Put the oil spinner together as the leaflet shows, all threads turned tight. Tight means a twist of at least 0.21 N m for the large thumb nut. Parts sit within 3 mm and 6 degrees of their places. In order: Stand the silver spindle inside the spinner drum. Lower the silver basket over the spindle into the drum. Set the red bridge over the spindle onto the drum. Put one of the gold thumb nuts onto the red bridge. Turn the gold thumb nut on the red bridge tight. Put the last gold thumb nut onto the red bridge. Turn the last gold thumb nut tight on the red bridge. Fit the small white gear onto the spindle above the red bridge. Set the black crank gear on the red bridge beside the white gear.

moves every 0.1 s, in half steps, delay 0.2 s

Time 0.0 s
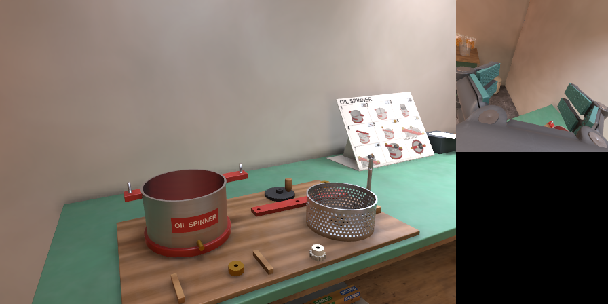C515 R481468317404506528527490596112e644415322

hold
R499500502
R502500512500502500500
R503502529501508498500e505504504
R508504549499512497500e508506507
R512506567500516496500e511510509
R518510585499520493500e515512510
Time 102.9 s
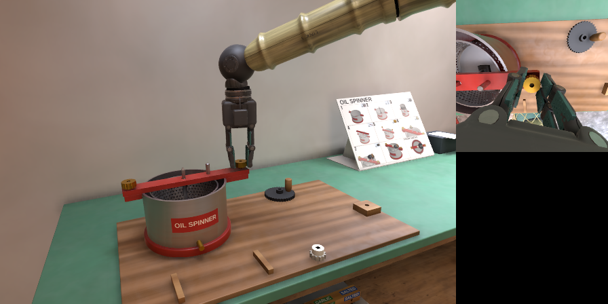C515 R506553431500600500599500484029e607459376

R501498498501610498500
R501498498500610500500
R501498498500608500500
R500498500499604497500e463462474
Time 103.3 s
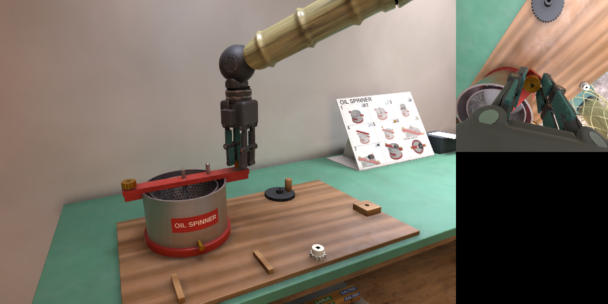C515 R506553431500600500555500416029e602453372

R502498501501586498500
R500498500501560498510
hold
R502498501500494500500
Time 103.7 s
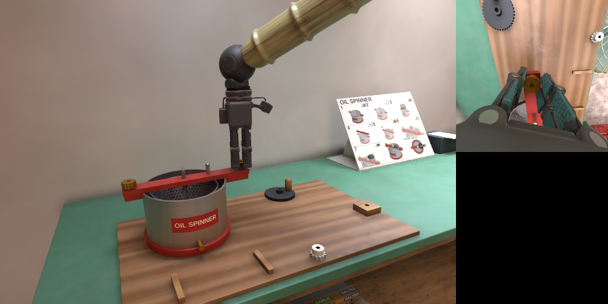C515 R506553430500600500488500401029e596446368

R500498500500450500500
R499498497500414500500
R498500499500400500500
R500502500500398500500
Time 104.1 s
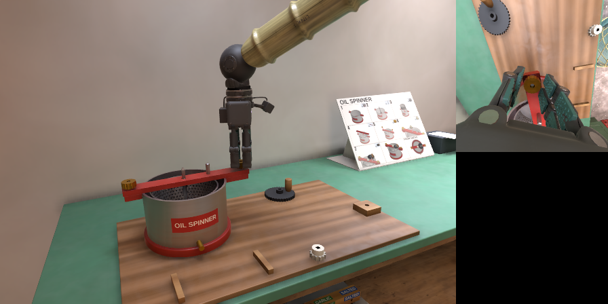C515 R506553431500600500516500401039e599449370

R500500500500398500500
R499500497500398500500e518524514
R499498497500398500500
R499500497500398500500
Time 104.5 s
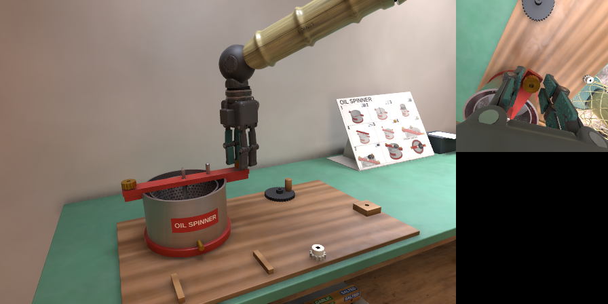C515 R506553431500600500575500434039e604456374

R500500500500398500500
R500500500500400500500
R498500499500398500500
R499500497498398499500
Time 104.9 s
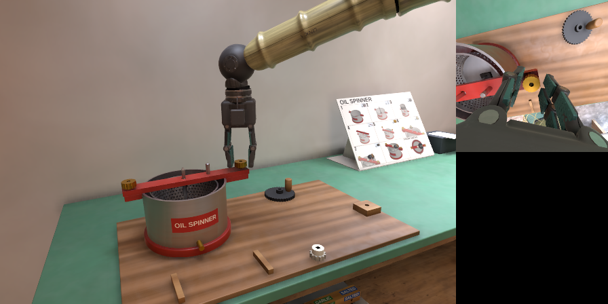C515 R506553431500600500599500515039e608462377

R499500497498398499500
R500500500500398500500
R500500500500400500500
R498498499500398500500
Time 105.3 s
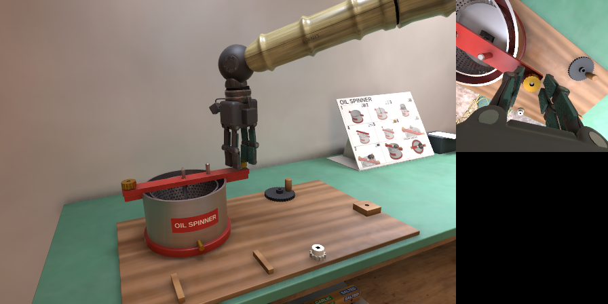C515 R506553431500600500567500575039e611468379

R498498499500398500500
R501500498500398500500
R501500498498398499500
R498500499498398499500
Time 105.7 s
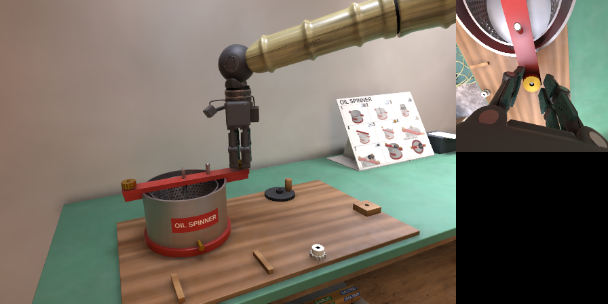C515 R506553431500600501495499600039e613472381

R498500499500398500500
R499500497500398500500
R501500498500398500500
R500500500500398500500
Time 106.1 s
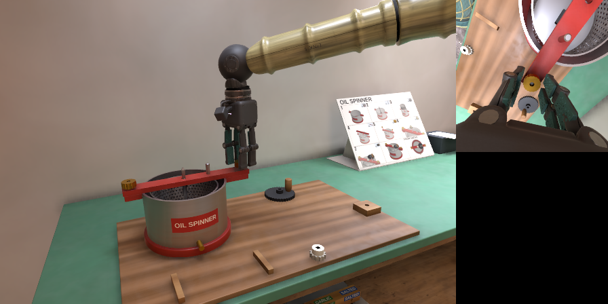C515 R506553431500600500426500567039e614477382

R498498499498398499500
R499500497498398499500
R498500499500398500500
R500500500500406500500
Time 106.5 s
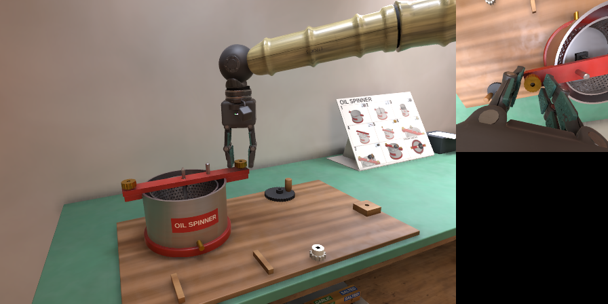C515 R506553431500600500400500495039e615481383

R501498498500442500500
hold
R498498499500498500500
R498500499500500500482
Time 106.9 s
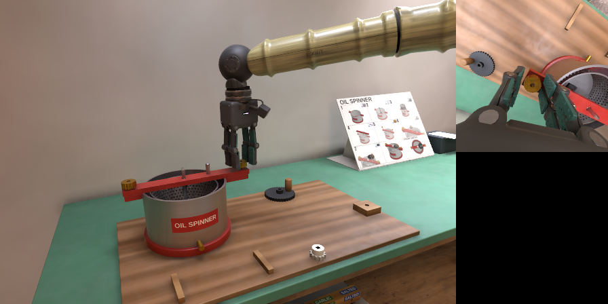C515 R506553431500600500418500443039e616482384

hold
hold
hold
hold
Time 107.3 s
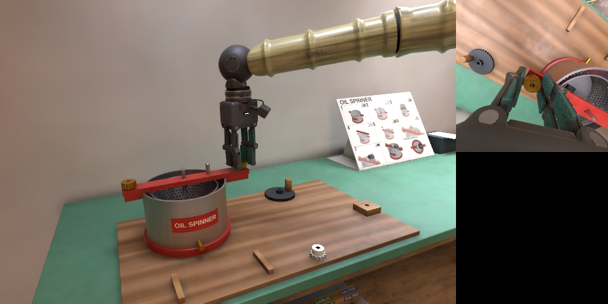C515 R506553431500600500418500443029e616483384

hold
R500498500500544500490
R500498500500588500500
R500498500500602500500
R500498500500602500500
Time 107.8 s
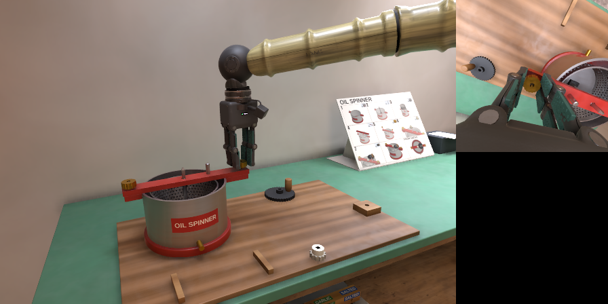C515 R506553431500600500404500472029e615481383

R500498500500602500500
R502498501501604498500
R502498501501602498500
R502498501501602498500
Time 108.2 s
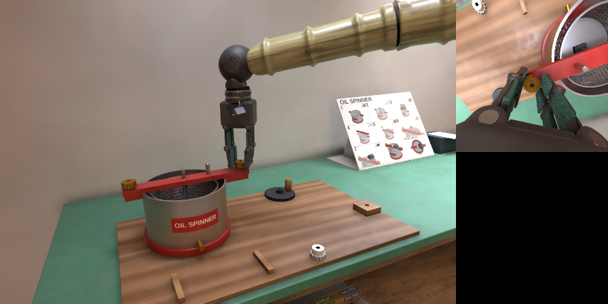C515 R506553431500600500412500548029e614477382

R503498499501602498500
R503498499501602498500
R503498499501602498500
R503498499501602498500
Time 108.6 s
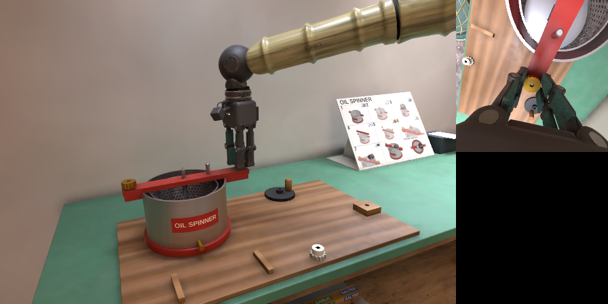C515 R506553431500600500472500596029e613473381

R503498499501602498500
R503498499501602498500
R503498499501602498500
R503498499501600498500
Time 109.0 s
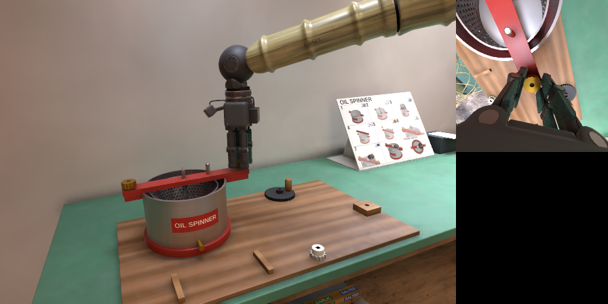C515 R506553431500600500556500583029e611468379

R503498499501602498500
R503498499501604498500
R503498499501606498500
R503498499501608498500
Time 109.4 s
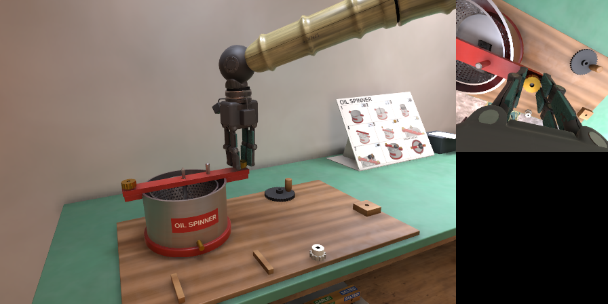C515 R506553431499600500596501529029e609463377

R503498499501606498500
R502498501501606498500
R502498501501608498500
R502498501501608498500
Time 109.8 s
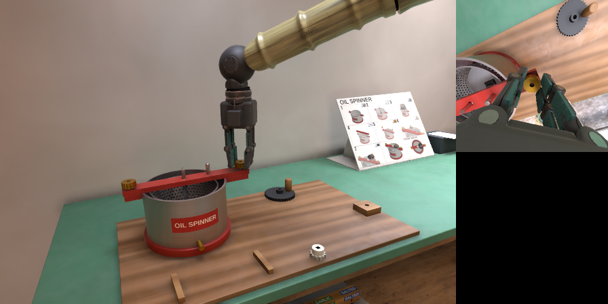C515 R506553431499600500587501450029e605457374

R502498501501606498500
R502498501500608500500
R502498501500600500500
R502496501501580498500
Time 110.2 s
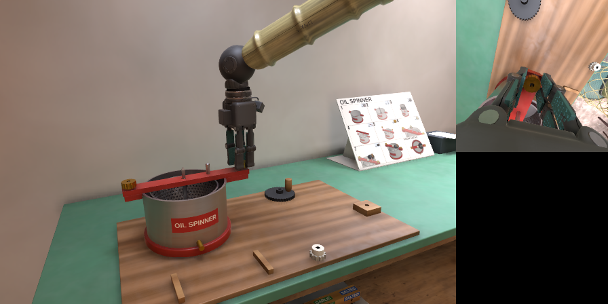C515 R506553431499600500522500402029e599450370

R502496501499554497510
R502496501501522498500
R502496501500486500500
R501500498500442500500
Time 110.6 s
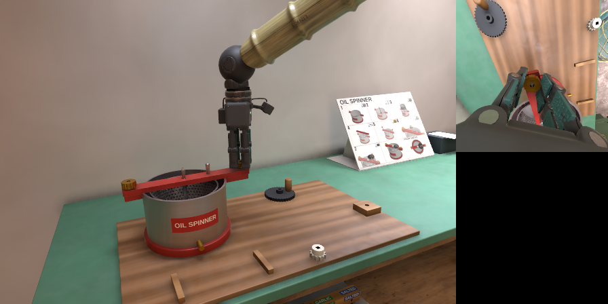C515 R506553431500600500480500402039e595446367

R500502500500410500500
R498502499500400500500
R499500497500400500500
R499498497500398500500
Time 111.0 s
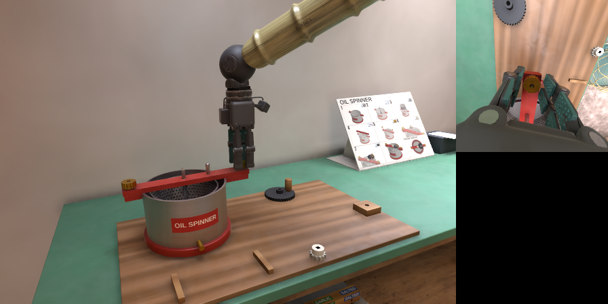C515 R506553431500600500546500411039e601451371

R499500497500398500500
R500500500500400500500
R500500500498400499500
R500500500500400500500
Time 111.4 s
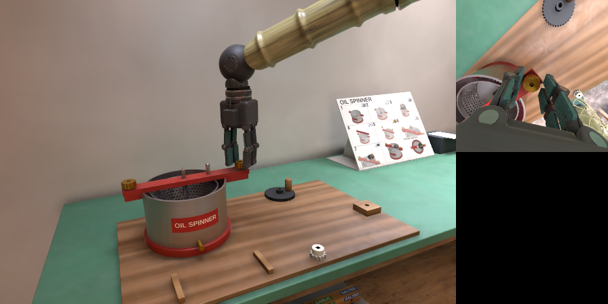C515 R506553431500600500595500469039e606458375

R499502497500398500500
R499498497500398500500
R500500500500398500500
R500500500500400500500
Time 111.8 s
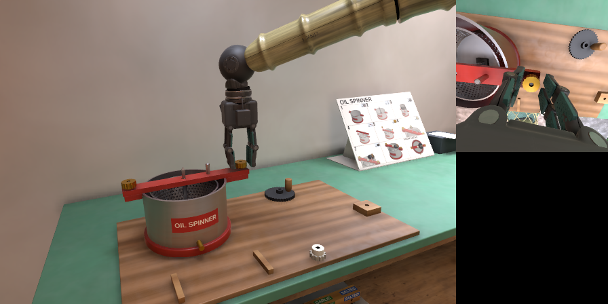C515 R506553431500600500593500536039e609464378

R500500500500398500500
R499500497500398500500
R499498497500400500500
R499500497498400499500
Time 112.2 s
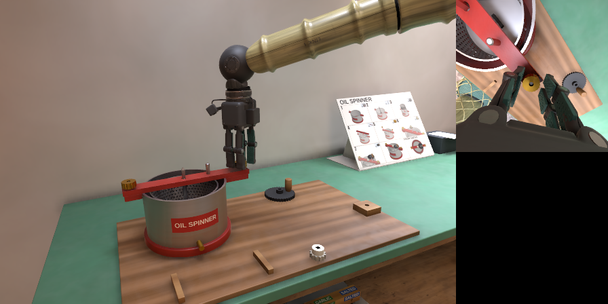C515 R506553431500600500541500591039e612470380

R498500499500398500500
R500500500500398500500
R500500500500398500500
R498498499500398500500
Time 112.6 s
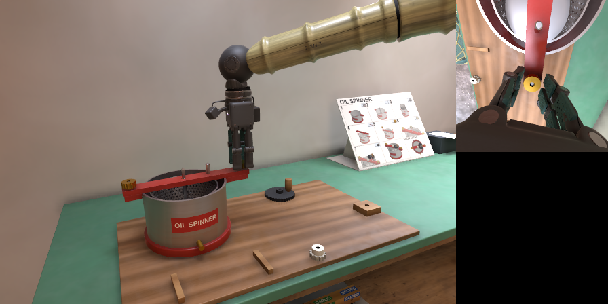C515 R506553431500600500456500590039e614474381

R499500497500400500500
R499500497498400499500
R500500500500398500500
R500498500500398500500
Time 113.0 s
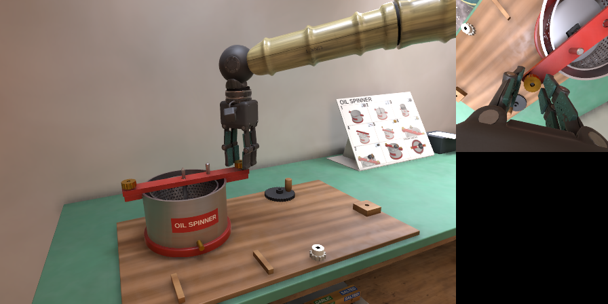C515 R506553431500600500410500543039e615478383

R501500498500400500500
R498498499500398500500
R498500499500412500500
R498500499500450500500
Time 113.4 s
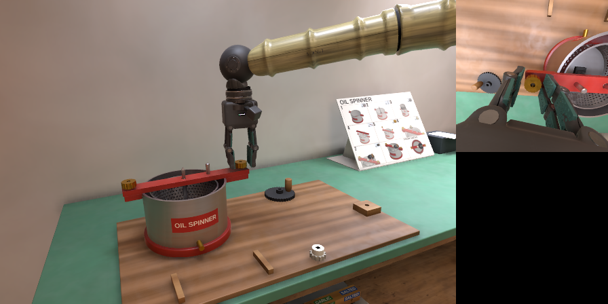C515 R506553431500600500406500467039e616482383

hold
hold
R499498497500500500482
hold
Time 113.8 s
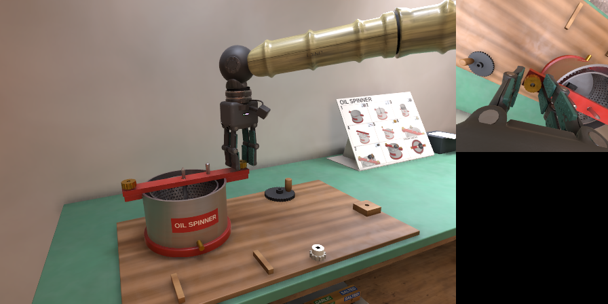C515 R506553431500600500415500447039e616483384

hold
hold
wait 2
R500498500501544498490
R500498500501586498500
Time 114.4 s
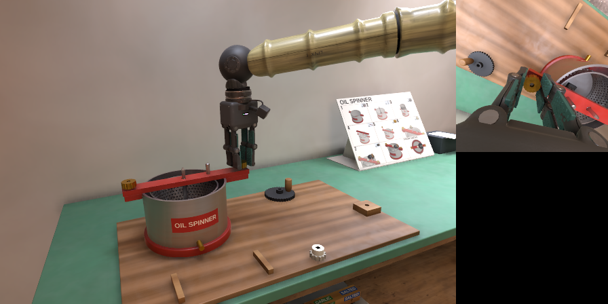C515 R506553431500600500415500447029e616483384

R500500500501600498500
R500500500501600498500
R500498500501602498500
R502498501501602498500
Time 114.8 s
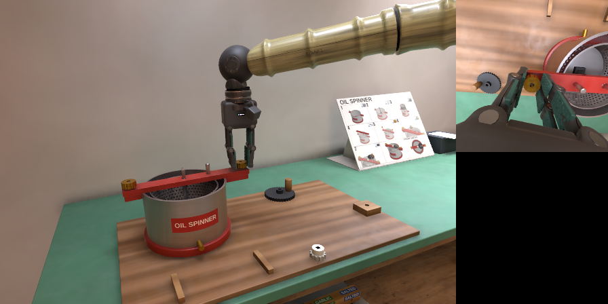C515 R506553431500600500400500505029e615480383

R502498501501600498500
R502498501501600498500
R502498501501602498500
R502498501501602498500
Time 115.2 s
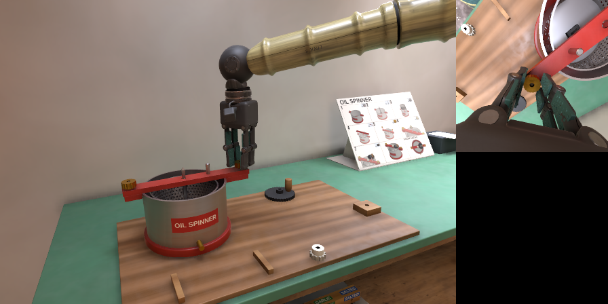C515 R506553431499600500432500573029e614476382

R502498501501602498500
R503498499501600498500
R503498499501600498500
R503498499501600498500
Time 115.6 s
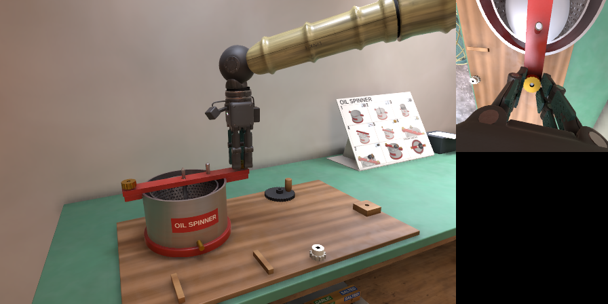C515 R506553431499600500503500600029e612471380

R503498499501602498500
R503498499501604498500
R503498499500606500500
R503498499500606500500
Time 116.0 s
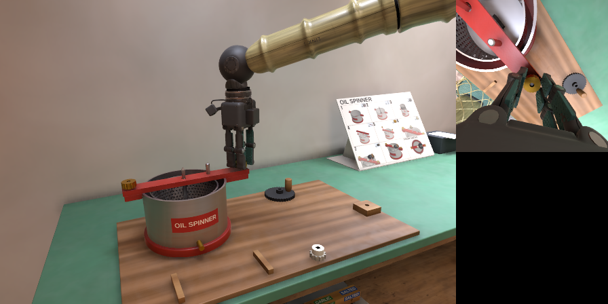C515 R506553431500600500579500562029e610466378

R503498499498606499500
R503498499499606497500
R503498499501608498500
R503498499501606498500
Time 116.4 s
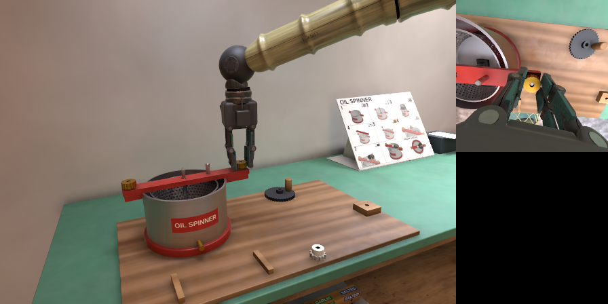C515 R506554431500600500600500496029e607460376

R503498499501606498500
R502498501501606498500
R502498501501606498500
R502498501501606498500
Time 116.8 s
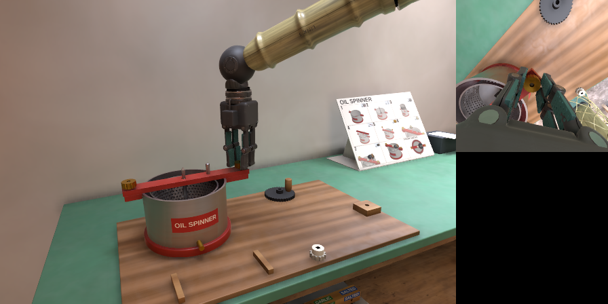C515 R506554431499600500565500424029e602454373

R502498501501598498500
R502498501501578498500
R502498501501550498510
R502498501501518498500
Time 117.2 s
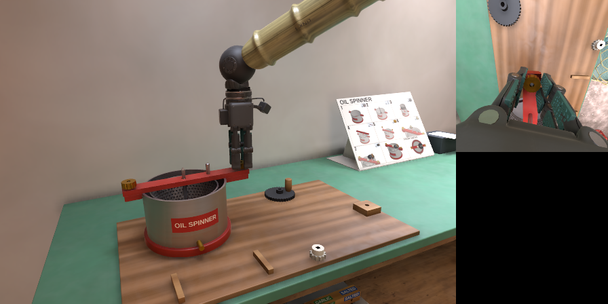C515 R506554431499600500495500400029e597447369

R500498500501480498500
R499500497500434500500
R499500497498402499500
R502500501498394499500
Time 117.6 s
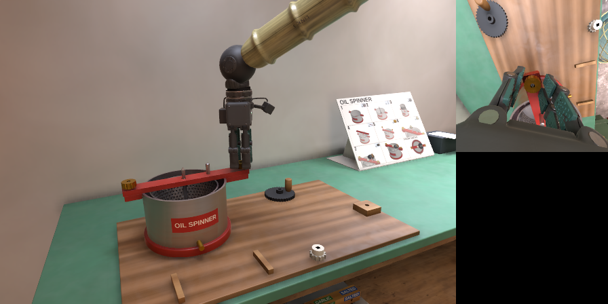C515 R506553431500600501495501400039e598448369

R500500500500392500500
R499500497500392500500
R498498499500394500500
R498500499500394500500
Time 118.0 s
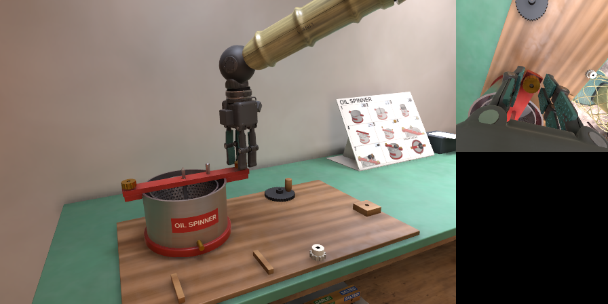C515 R506554431500600500569500428039e604456374

R500500500500396500500
R501502498500396500500
R499500497500398500500
R499500497498398499500
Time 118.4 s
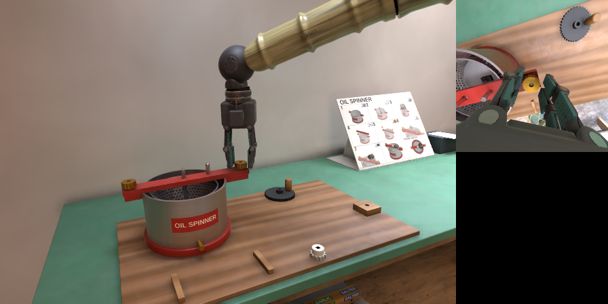C515 R506553431500600500600500500039e608463377

R498498499498396499500
R500500500500396500500
R500500500499398502500
R498500499500398500500
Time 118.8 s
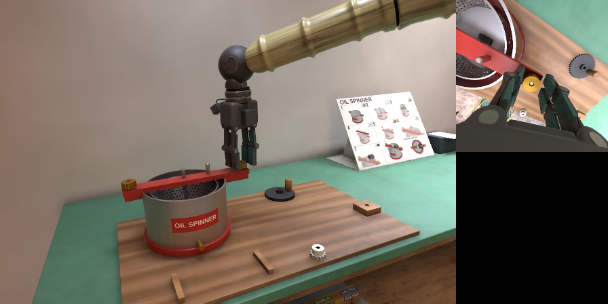C515 R506553431501600500570499571039e611468379

R499500497500398500500
R499498497500398500500
R501500498498398499500
R500500500498396499500
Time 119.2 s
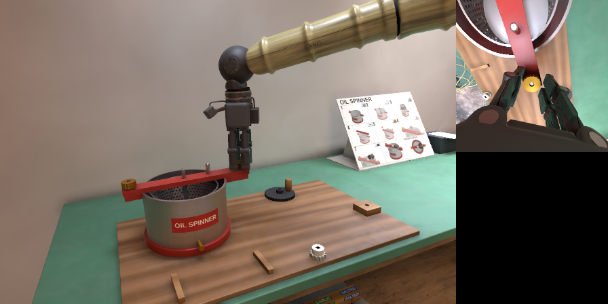C515 R506553431500600500500500600039e613473381

R498500499500396500500
R498500499500396500500
R499498497500396500500
R498498499500398500500
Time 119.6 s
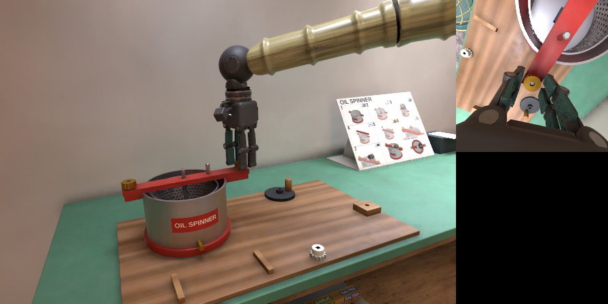C515 R506554431500600500428500570039e614478382

R500500500500398500500
R501500498500398500500e508528507
R499500497500396500500
R498502499500398500500e504526506
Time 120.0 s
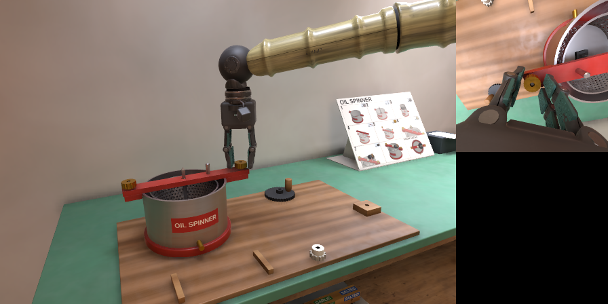C515 R506553431500600500400500498039e616482384

R498498499500400500500e506552511
R501500498500410500500e506552511
R502502501500448500500
R498498499500484500500
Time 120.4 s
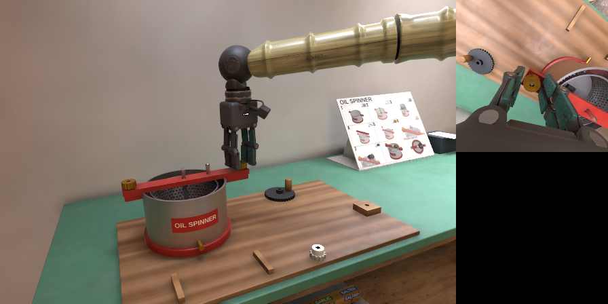C515 R506553431500600500430500429039e617491385

hold
R499498497500500500482
hold
R500500500
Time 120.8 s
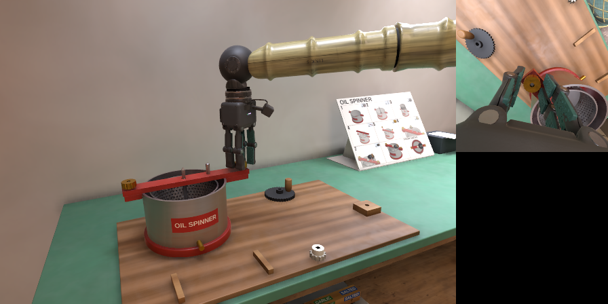C515 R506553431500600500441500419039e617491385

hold
hold
hold
R500500500500544500500
R498500499500588500500e493470495
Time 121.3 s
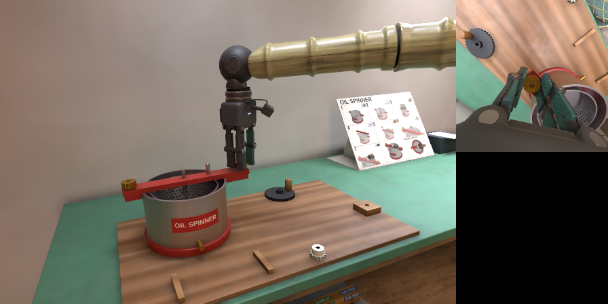C515 R506553431500600500441500419029e617492385

R498500499501602498500e484428485
R500500500501604498500e485428483
R500498500501604498500
R502498501501604498500
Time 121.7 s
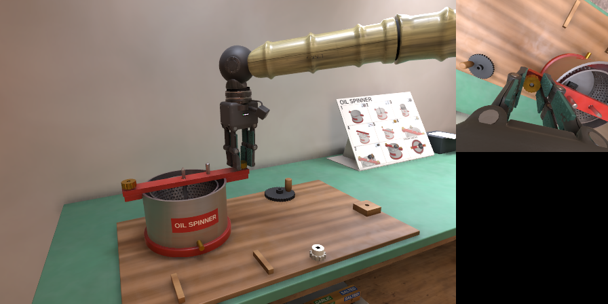C515 R506554431500600500402500478029e615481383

R502498501501602498500
R502498501501604498500
R500498500501604498500
R502498501501602498500
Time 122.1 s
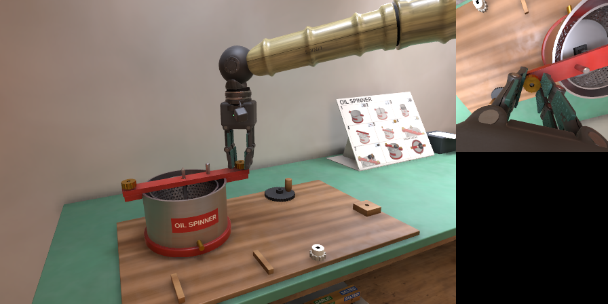C515 R506554431500600500416500554029e614476382

R502498501501602498500
R502498501501602498500
R503498499501604498500
R503498499501604498500
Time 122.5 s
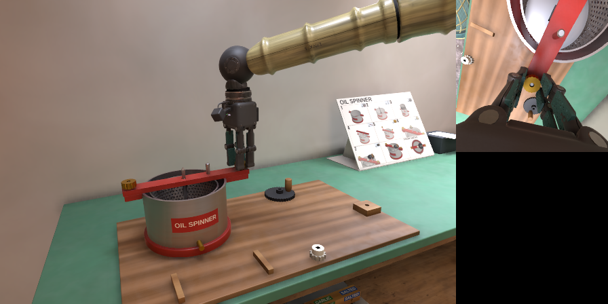C515 R506554431500600500470500595029e612472381

R503498499501602498500
R503498499501604498500
R503498499501604498500
R503498499501602498500
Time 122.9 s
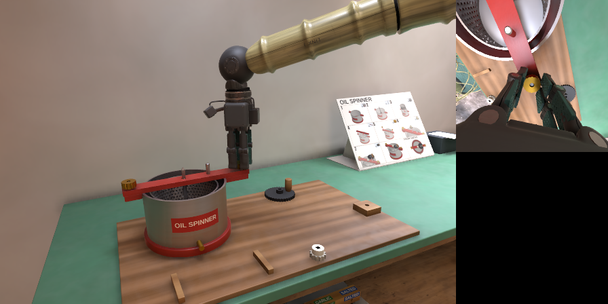C515 R506554431500600500546500589029e610467379

R503498499501602498500
R503498499500604500500
R503498499500604500500
R503498499501606498500
